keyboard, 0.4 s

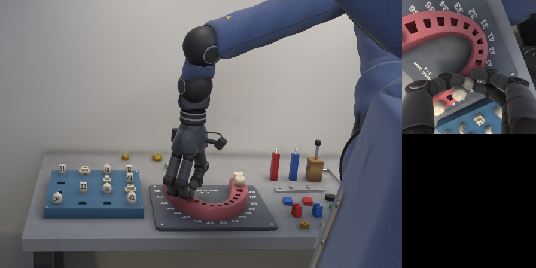R 7 575 1370, -1 100 1, -46 0 -89, 13, tips 0 -20 159, 15 14 159, -15 17 160. Base. Camera 1420, 2 30 95, 100 -7 0

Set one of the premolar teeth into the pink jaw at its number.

> r4 thumb 0 -4 1 middle 0 7 3
